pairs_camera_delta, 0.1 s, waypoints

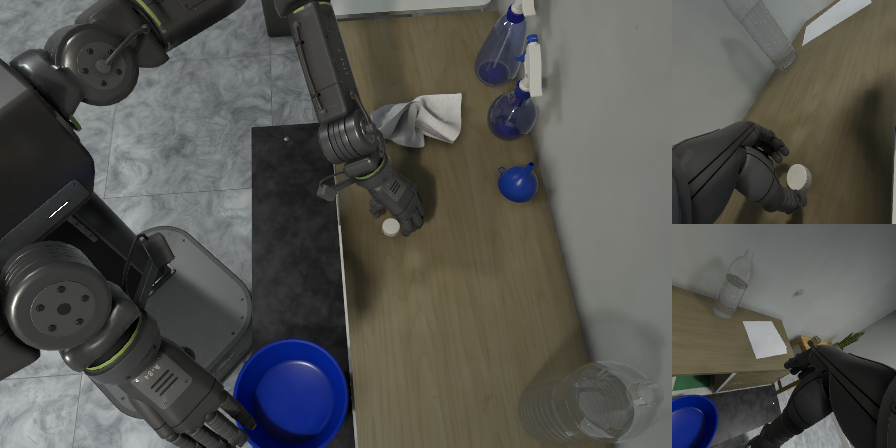R -127 172 526, 2 40 91, 75 60 -28, 81, tips 13 -10 103, 18 89 104, 3 90 105, -11 90 102, -24 88 86. L 98 -4 906, 2 40 92, -86 -47 22, 45, tips 12 -10 105, 18 -68 106, 3 -67 105, -10 -67 102, -23 -68 92. Camera 1174, -2 -40 -91

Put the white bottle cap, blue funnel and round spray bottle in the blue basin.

R: position x=+0 y=+0 z=+0 rotation rx=+0.0 ry=+0.1 rz=+0.0 | L: position x=+1 y=+6 z=+16 rotation rx=+0.0 ry=+0.1 rz=-0.1 grip=-3 thumb thumb_x=+1 thumb_y=-3 thumb_z=+0 index index_x=+0 index_y=+0 index_z=+0 middle middle_x=+0 middle_y=+0 middle_z=+0
